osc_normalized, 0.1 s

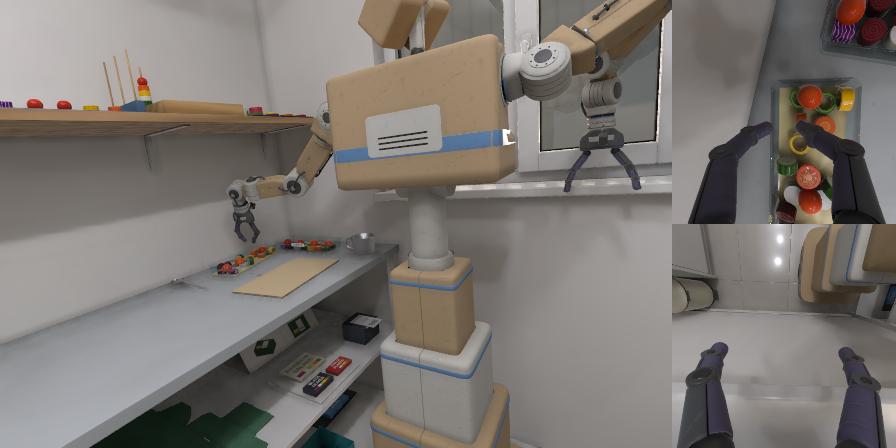R 248 -381 227, 0 0 -100, 0 100 0, 126, tips 0 -74 146, 0 74 147. L 47 817 85, 28 26 -92, 29 -94 -18, 26, tips 0 21 146, 0 -21 146. Base. Camera -919 -366 381, 79 59 -18, 57 -81 -12

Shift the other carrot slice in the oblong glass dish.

[0.000, 0.000, 0.000, 0.000, 0.000, 0.000, -1.00, 0.000, 0.000, 0.000, 0.000, 0.000, 0.000, 0.003, -0.029, -0.050, -0.026, 0.013, 0.011, 0.71, 0.000, 0.000, 0.000, 0.000, 0.000, 0.000, 0.000, 0.000, 0.000]
